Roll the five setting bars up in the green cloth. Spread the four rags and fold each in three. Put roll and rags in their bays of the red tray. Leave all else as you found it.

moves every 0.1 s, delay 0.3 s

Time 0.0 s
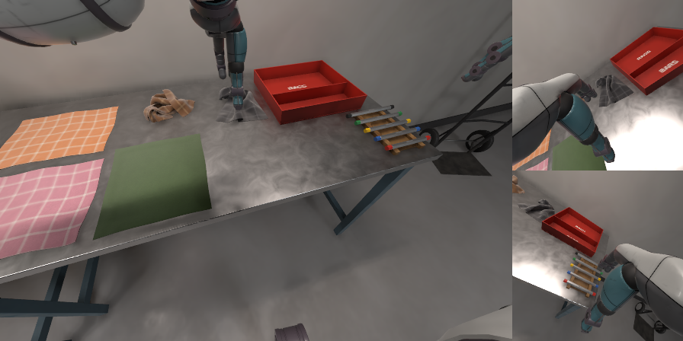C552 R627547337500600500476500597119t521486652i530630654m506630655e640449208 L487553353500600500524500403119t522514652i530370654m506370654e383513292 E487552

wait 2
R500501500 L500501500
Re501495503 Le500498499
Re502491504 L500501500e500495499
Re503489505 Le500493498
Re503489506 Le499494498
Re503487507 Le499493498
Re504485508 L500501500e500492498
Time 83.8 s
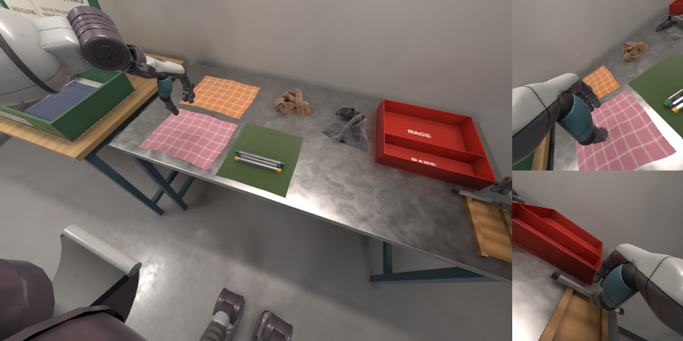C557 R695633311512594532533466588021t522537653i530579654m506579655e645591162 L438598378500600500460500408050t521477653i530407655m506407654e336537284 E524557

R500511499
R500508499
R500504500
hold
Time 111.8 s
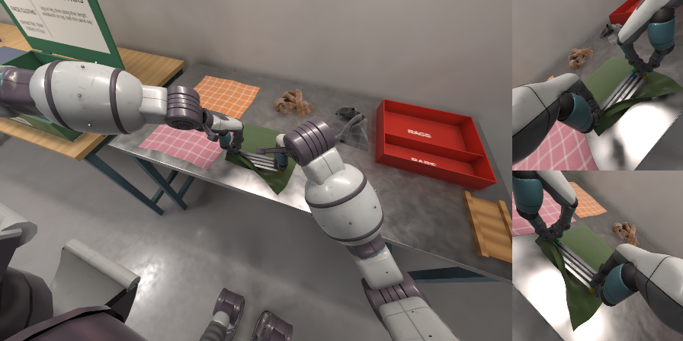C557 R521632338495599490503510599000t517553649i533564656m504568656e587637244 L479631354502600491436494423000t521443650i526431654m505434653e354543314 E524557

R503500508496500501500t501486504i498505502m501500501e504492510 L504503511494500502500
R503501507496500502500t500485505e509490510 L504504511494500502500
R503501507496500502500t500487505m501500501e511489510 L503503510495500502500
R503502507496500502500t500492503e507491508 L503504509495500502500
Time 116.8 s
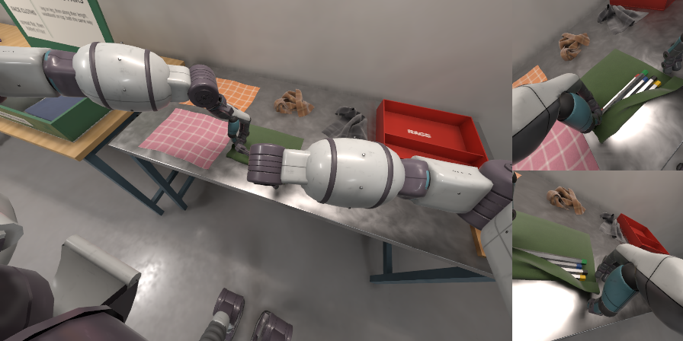C557 R525639328500600500575500566054t522521653i530595655m506595655e615577283 L483634365495595470438473427000t521443650i526431654m505434653e365543326 E524557

hold
hold
hold
R499500500i500498500m500499500e500495503
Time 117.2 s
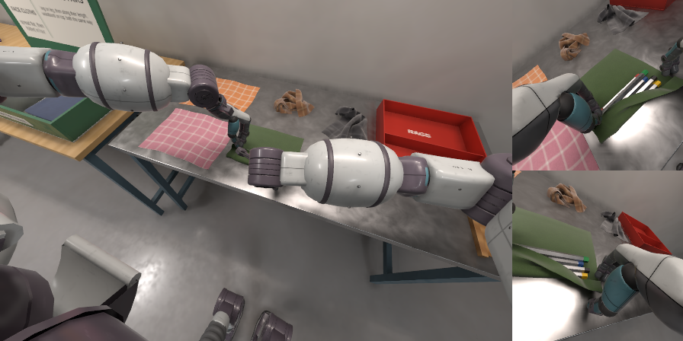C557 R525641328500600500575500566054t522521653i530595655m506595655e615574284 L483634365495595470438473427000t521443650i526431654m505434653e365543326 E524557

Rt500504500i500496500m500496500e499490505
R498500500m500499500e497488507
R498500500t500512499i500492499m500496499e498487507
R498500500t500501500i500497500m500498500e498488506
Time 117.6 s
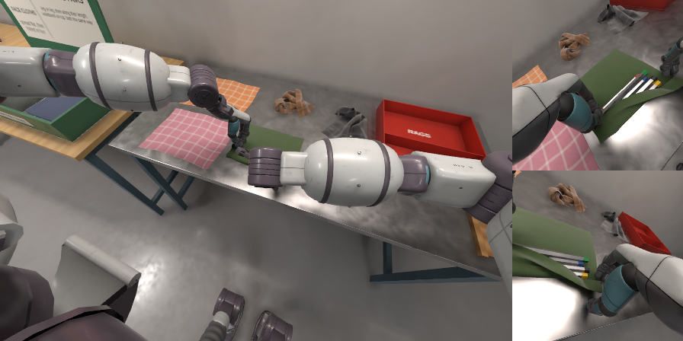C557 R525641328500600500575500566053t522521653i529594655m506595655e615573284 L483634365495595470438473427000t521443650i526431654m505434653e365543326 E524557

R498499500t500502500i500497500m500495500e498487506
R498499500t500501500i500499500e498487506
R498500499t500503500i500496500m500495500e497487507
Rm500495500e497487506
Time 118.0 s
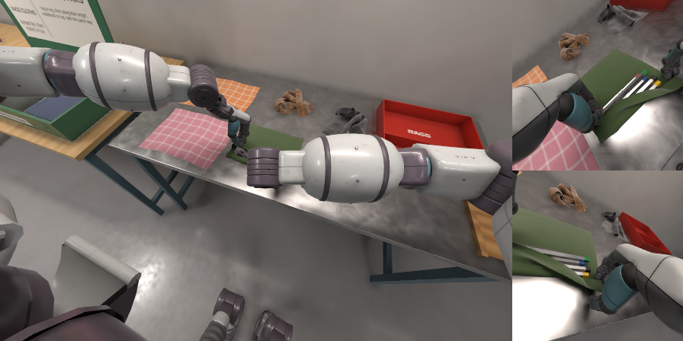C557 R524641328500600500575500566041t522528653i529588655m506591654e614568287 L483634365495595470438474427000t521443650i526431654m505434653e365543326 E524557

R498499500t500503501i500496500m500495500e497488506
R498499500i500497500m500496500e498492504
R498500499t500503500i500496500m500496500
R498500499t499505500m500496500
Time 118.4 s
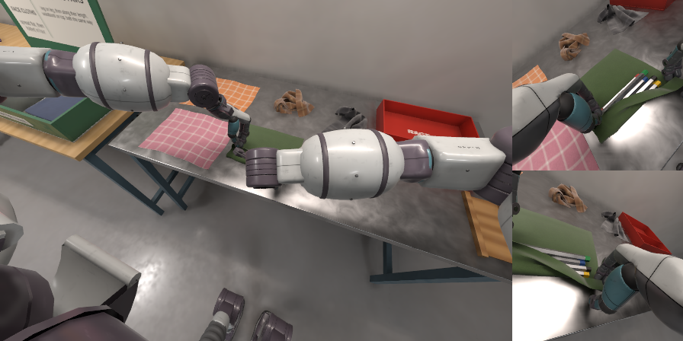C557 R523641328500600501575499566036t522529653i529585655m506586654e612563290 L483634365495595470438473427000t521443650i526431654m505434653e365543326 E524557

Rt500504499m500499500
R498499500t501514497i500492498m500497499e499494503
Rt500501500i500497500m500498500e497489505
R498499500t499502501i500496500m500496500
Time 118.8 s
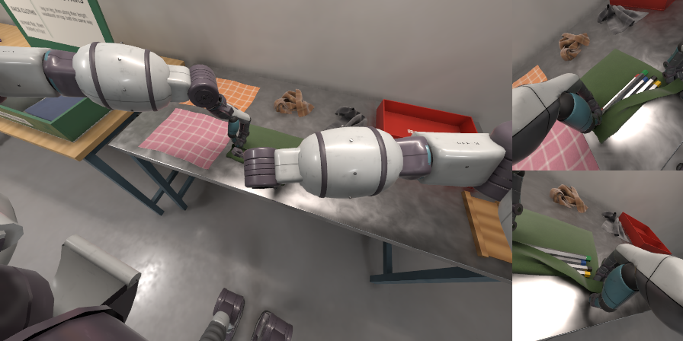C557 R522641328500600500575500566026t521534653i529580655m506580654e611561291 L483634365495595470438473427000t521443650i526431654m505434653e365543326 E524557

R498499500t499499502i500498501m500496501
R498499500t500502500i500496500m500496500
R498499500t500505500i500496500m500495500
Rt500506500i500496500m500495500
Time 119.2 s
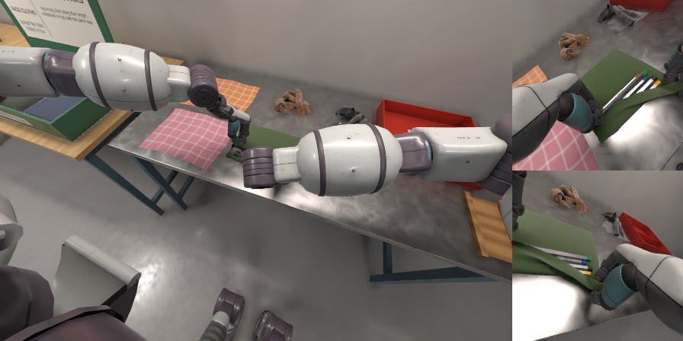C557 R522641328500600501575499566018t522538653i529576654m506578654e610558292 L483634365495595470438473427000t521443650i526431654m505434653e365543326 E524557

R499499500t500504500i500496500m500495500
Rt500505500i501495500m500495500
R500499500t500505500i501495500m500495500
Ri500495500m500495500
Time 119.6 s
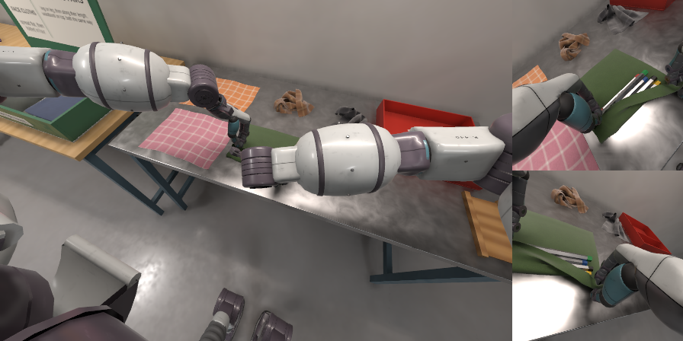C557 R521640328500600500575500566008t521543653i529571655m506572655e610558293 L483634365495595470438473427000t521443650i526431654m505434653e365543326 E524557

Rt500505500i500495500m500495500
Rt500506500i500494500m500495500
Ri500494499m500495500
Rt501512496i499491497m500496498
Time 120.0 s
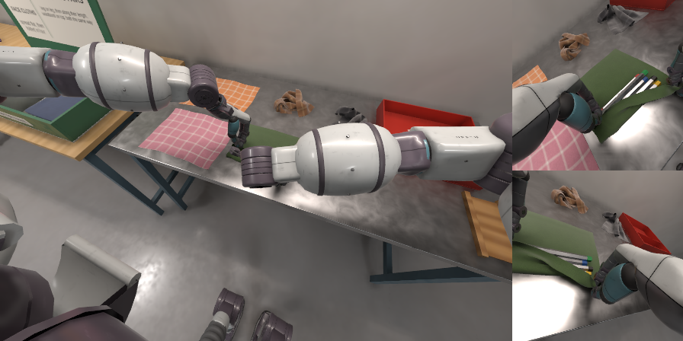C557 R521640328500600500575500566000t521547654i530567655m506566655e610558293 L483634365495595470438473427000t521443650i526431654m505434653e365543326 E524557

Rt503526490i498483493m500492495
Rt505537484i498475489m501488493
Rt505539483i498474488
Rm501488494
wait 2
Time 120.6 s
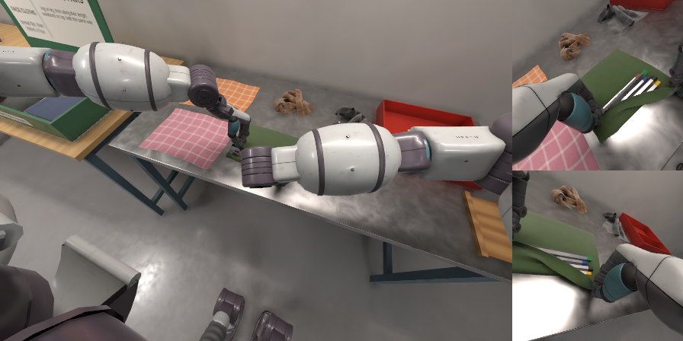C557 R521640328500600500575500566000t520548654i529565655m506562654e610558293 L483634365495595470438473427000t521443650i526431654m505434653e365543326 E524557

hold
R500498501499498501500
R501496501499497501500
R502494502500495501500
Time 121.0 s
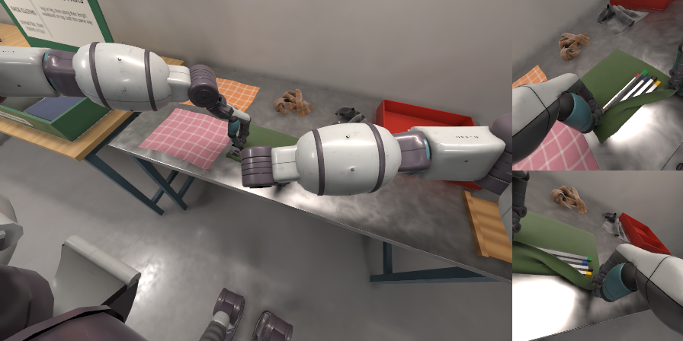C557 R521640328500600500575500566000t520550654i532563655m504562654e610558293 L483634365495595470438473427000t521443650i526431654m505434653e365543326 E524557

R502493502500494501500
R502492503499494501500
R502492503499493501500
R502493503499493501500e508487496
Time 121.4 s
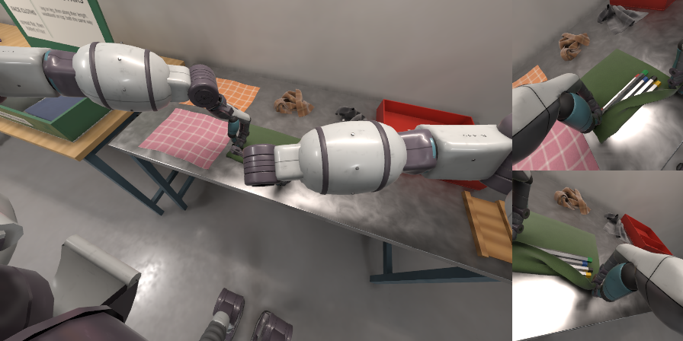C557 R521639328499600500573501569000t520550654i532563655m504562654e611557292 L483634365495595470438473427000t521443650i526431654m505434653e365543326 E524557

R503494504499493501500
R503495505498493501500t506536484
R503496506497493502500
R503496508497492503500
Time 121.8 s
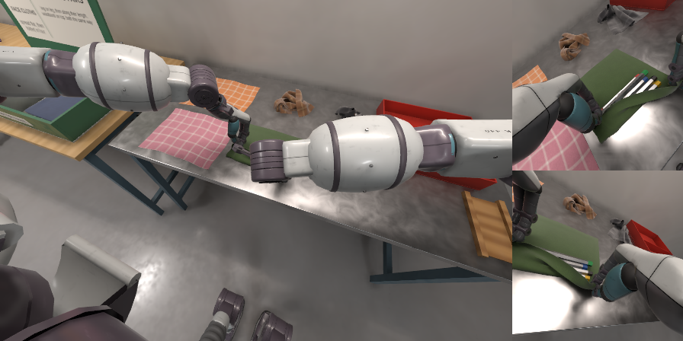C557 R522636329498600499566502575000t520550654i532563655m504562654e615552290 L483634365495595470438473427000t521443650i526431654m505434653e365543326 E524557

R505497509497491503500
R505497510496491503500
R504497510496491503500
R504497510496492503500
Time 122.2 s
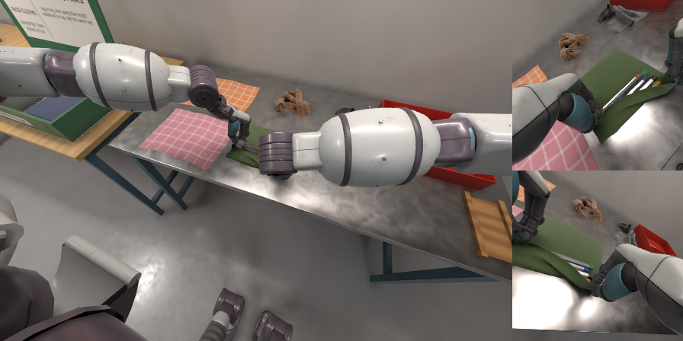C557 R523634332496600494557507582000t519550654i532563655m504562654e619549288 L483634365495595470438473427000t521443650i526431654m505434653e365543326 E524557

R504497509496493502500e507491495
R503498507497495502500e504492497
R503499505498496502500
R502499503
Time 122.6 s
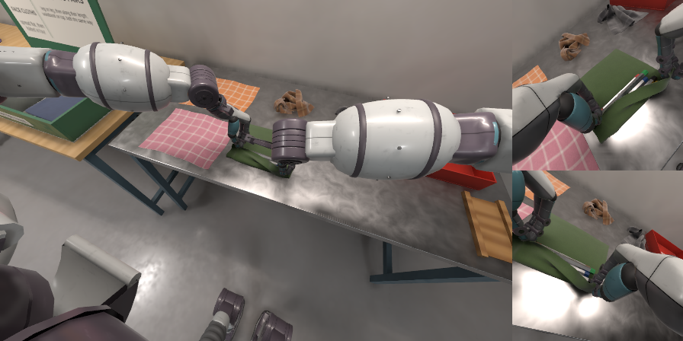C557 R525633336494599488546514588000t519550654i532563655m504562654e623546285 L483634365495595470438474427000t521443650i526431654m505434653e365543326 E524557

hold
hold
hold
R501500502499499500500
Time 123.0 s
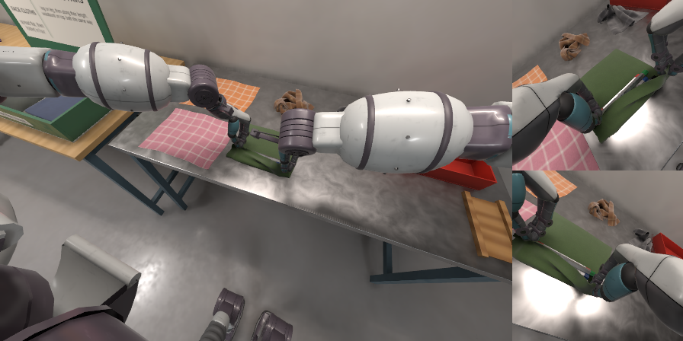C557 R526632338493598484540518590000t519550654i532563655m504562654e625543283 L483634365495595470438474427000t521443650i526431654m505434653e365543326 E524557

R502501504498498501500 L500500501499500500500
R504501506497497501500
R505501508496496501500 L501500501499500501500
R505501509495495502500 L500501501498500501500
R505502509494495502500 L500501502
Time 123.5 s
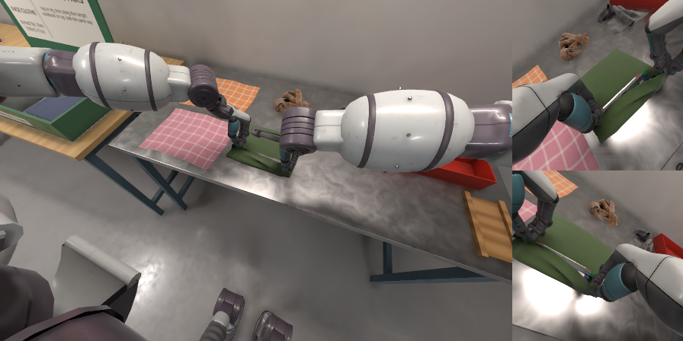C557 R526632339492598483539519590000t519550654i532563655m504562654e625543283 L483634365495595470438473427000t521443650i526431654m505434653e365543326 E524557

R506502510494496502500 L500501502498500500500
R505502510495496502500 L501500502498500501500
R505502509495496502500 L500500502498500501500
R504502508496496502500e499497501 L501500502498500501500
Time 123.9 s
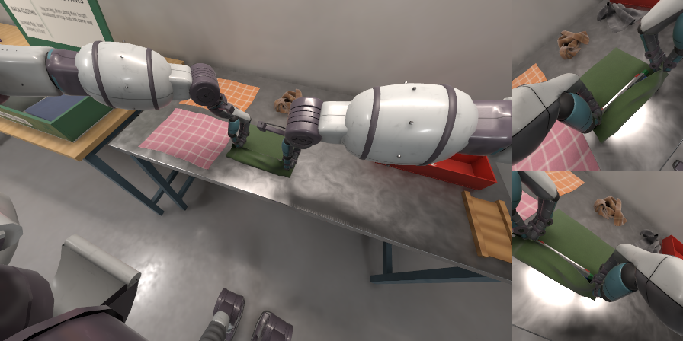C557 R528632342492597475532526591000t519550654i532563655m504562654e626543282 L483634366494594468438471427000t521443650i526431654m505434653e365543326 E524557

R504502507496497502500 L500501502498500501500
R503502506495498502500 L500502502497500501500
R503503506495498502500 L500503503496500501500
R502504507495498502500 L501503503496500501500
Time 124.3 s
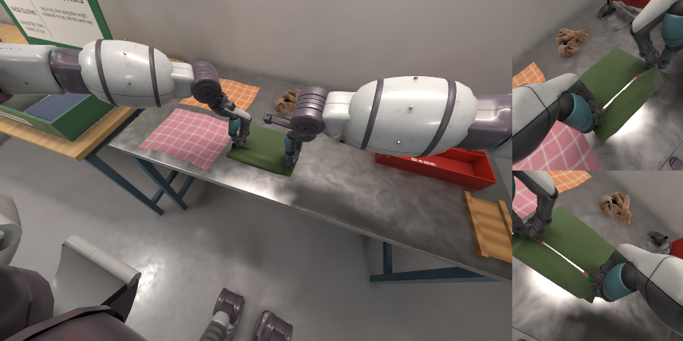C557 R530633345491594468527533591000t519550654i532563655m504562654e626543282 L483634366493594465438469428000t521443650i526431654m505434653e367543328 E524557

R502505507495498501500 L502503503496500502500
R502505506495499501500 L502504503495500502500
R502505505495499501500 L501504503495500502500
R503505505495499501500 L500504503495500502500
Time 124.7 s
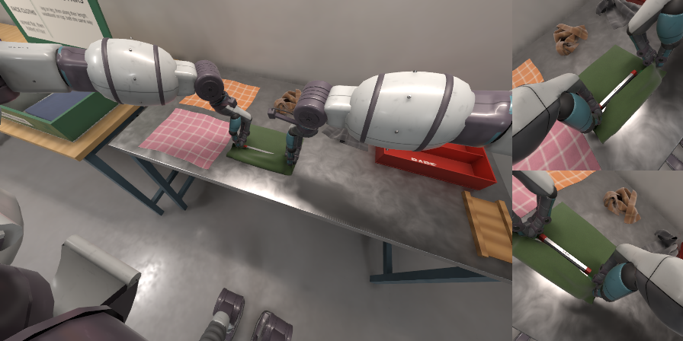C557 R531634347489591461522541589000t519550654i532563655m504562654e625543283 L483635367492591460439464430000t521443650i526431654m505434653e369544329 E524557

R502505505495498501500 L501504502495500502500
R502505504495498501500 L501504502496500502500
R502504504496499501500 L501504502496500501500
R501503503497499501500 L501503503497500501500
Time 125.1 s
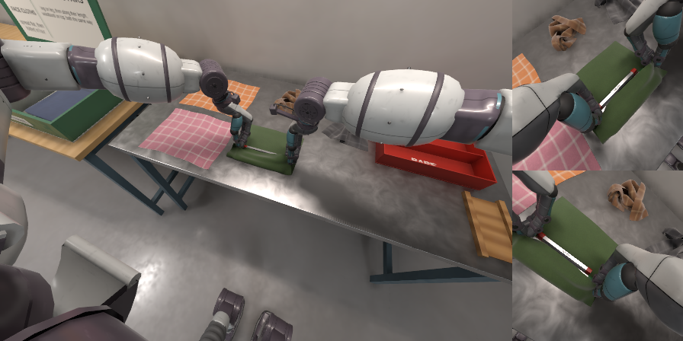C557 R532636350489588454520547586000t519550654i532563655m504562654e623545284 L484636368489588454440457433000t521443650i526431654m505434653e372544332 E524557

R501502503498499500500 L501503502497500501500
R501502502498500500500 L500502501498500501500
L500502501
hold
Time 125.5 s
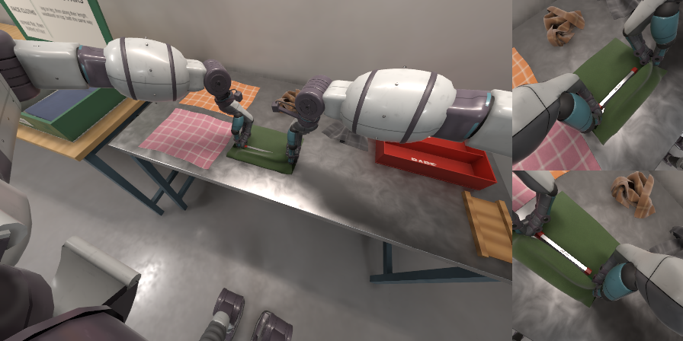C557 R533637351489585448518553583000t519550654i532563655m504562654e622547286 L484638368488585449441452435000t521444650i526431654m505434653e375545334 E524557

Rt506533486i497478490m503490495
Rt505527490i497482493m503492496
Rt504520493i498487494m502494497
Rt504518494i499487495m501494497
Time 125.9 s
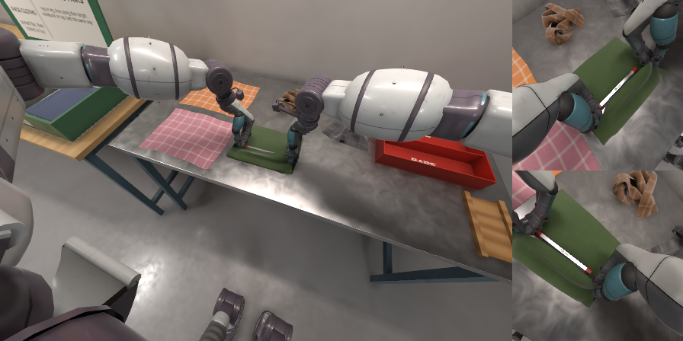C557 R533638351489584447518554582000t519550654i532563655m504562654e621547286 L484638369487584447441451436000t521444650i526432654m505434653e376546335 E524557

Rt504519494
Ri498486495
Rt504520493
Ri498485494
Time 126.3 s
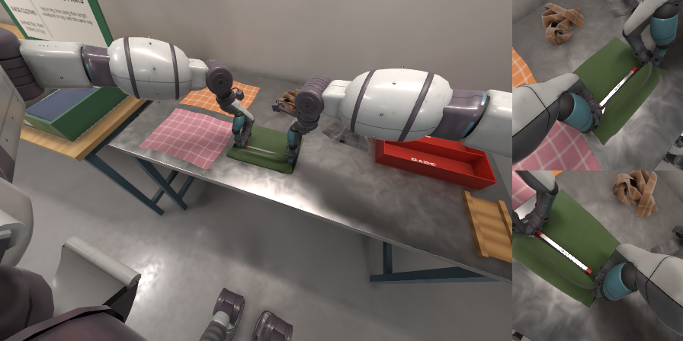C557 R533638351489584447518554582000t519550654i531564655m505563655e621547286 L484638369487584447441451436000t521444650i526432654m505434653e376546335 E524557

Rt504521492
Rt505522492i499485494
Rm501492496
Rt505523492i499484494
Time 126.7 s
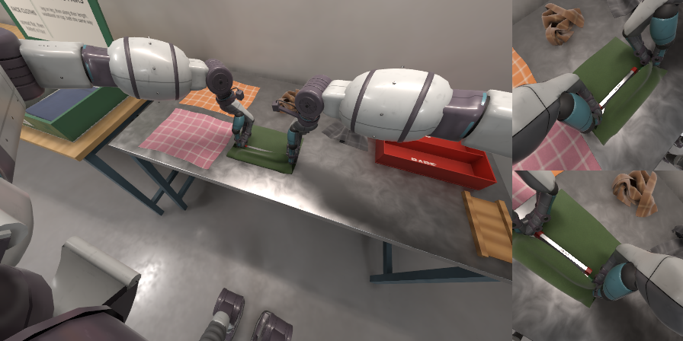C557 R533638351489584447518554582000t519550654i530564655m505563655e621547286 L484638369487584447441451436000t521444650i526432654m505434653e376546335 E524557

Rt505524491
Ri499483493
Rt505525491
hold
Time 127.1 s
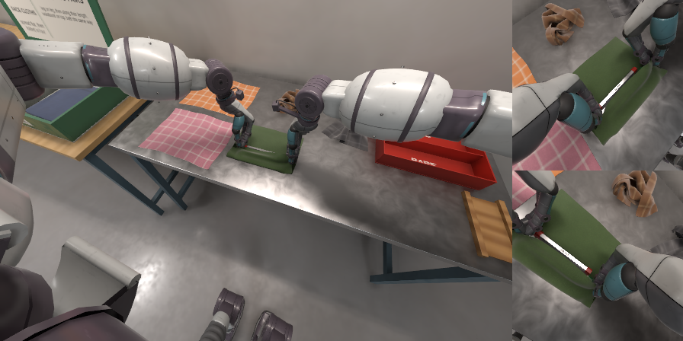C557 R533638351489584447518554582000t519550654i530564655m505563655e621547286 L484638369487584447441451436000t521444650i526432654m505434653e376546335 E524557

Ri499482493m501491496
Rt505526490
hold
Rt506528489i499481492m502491495
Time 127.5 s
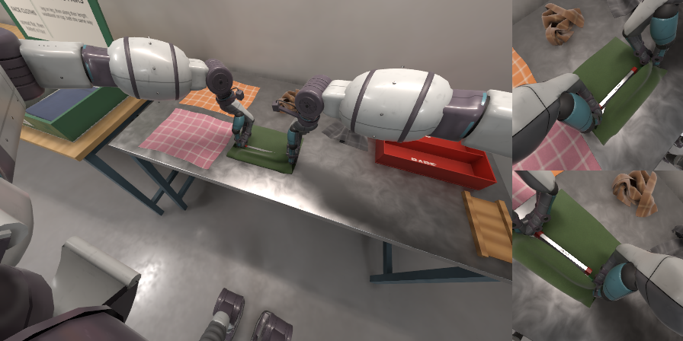C557 R533638351489584447518554582000t518550654i530564655m505563655e621547286 L484638369487584447441451436000t521444650i526432654m505434653e376546335 E524557

hold
hold
R499500500t506526490i500482493m501492496 L499501499t504480491i502519492m501507497
R499499499t505518494i500489496m501495497 L498500498t502491497i503512496m501503499
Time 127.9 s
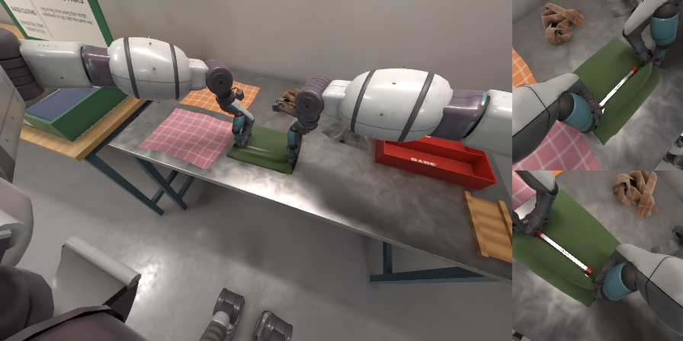C557 R533638351489584447518554582000t518550654i529563655m505563655e621547286 L484638369487584447441451436000t521444650i526432654m505434653e376546335 E524557

R499498498t503504498i500500499m500502499 L497500498t501507502i503501500m501495501
R500498497t502503499m500501499 L498499497t500511503i502498501m500495501
R500498497t503499499i499504499m500504499 L498498497t500516503i501494500m500491501
R500499498t503501500i499502499m500501500 L498498498t500508502i500497500m500497501
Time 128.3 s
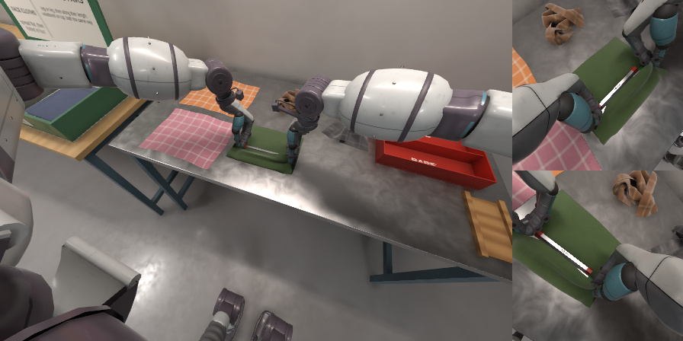C557 R533638351489584447518554582000t519549654i531563655m506563655e621547286 L484638369487584447441451436000t521444650i526432654m505434653e376545335 E524557

R499498498t503498499i499504498m500505499 L498498499t500506500i500495500m500495500
R500499498t503494500i500508499m500507500 L499498499t500505500i500494500m500495500
R503498499t502489499i500512499m500509500 L499496501
R507498500t500489500i500510501m500508501e503495498 L498495502
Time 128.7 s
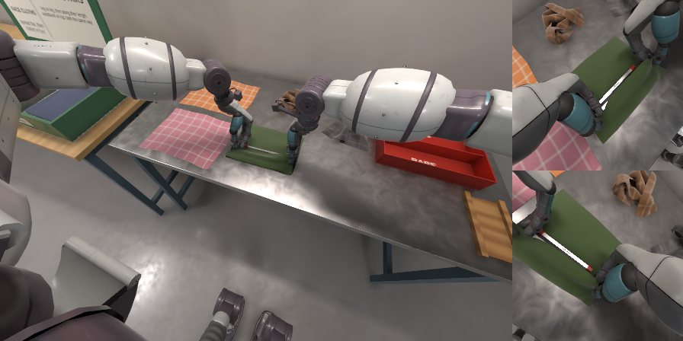C557 R533637350489584447518554582000t520549653i530567655m506566654e621547286 L483637368487584447441451436008t522456653i530429654m506427654e374545334 E524557

R511497502t499494500i500504501 L497494504
R513496503m500503500 L497493506
R514496503 L496492507e501494501
R514495503t499500500 L496492508
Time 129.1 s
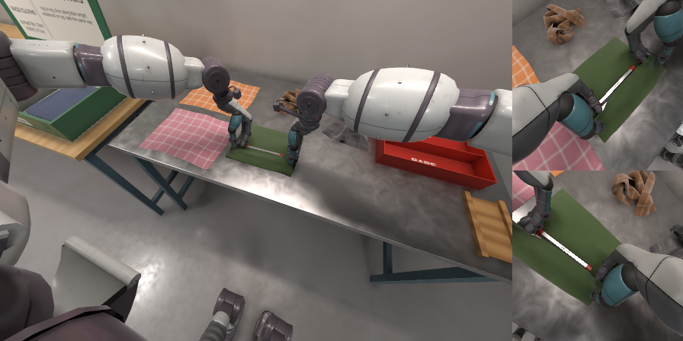C557 R534636349489584447518554582017t523540653i529578653m506575654e622546285 L482635368487584447441451436020t521462653i530422654m506422654e374545333 E524557

R511495502 L496491508
R507494502t500498500i500502500m500502500 L495492508t500502500i500498500m500498500
R504492502501500500500t500494500i500505500m500506500 L494492509t500505500i500495500m500495500
R502490501503500499500t500491500i500509500m500509500 L493493511502501500500t500509500i500491500m500491500
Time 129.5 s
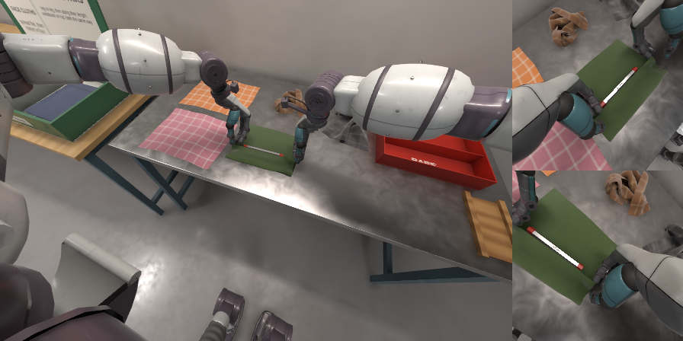C557 R539635351489584447518554582020t522538653i529579654m506578654e625544283 L481633370487584447441451436020t521462653i530422654m506422654e373543333 E524557

R500487500506501498500t500489500i500511500m500511500 L492492512504501499500t500511500i500489500m500490500
R499485500508502498500t500489500i500511500m500511500 L491491513505502499500t500512500i500489500m500489500
R499485500509502498500t500489500i500511500m500511500e506487494 L490491514506503499500t500511500i500489500m500489500
R499487499509502498500t500488500i500511500m500511500e505487495 L490492515508504498500t500509500i500492500m500491500
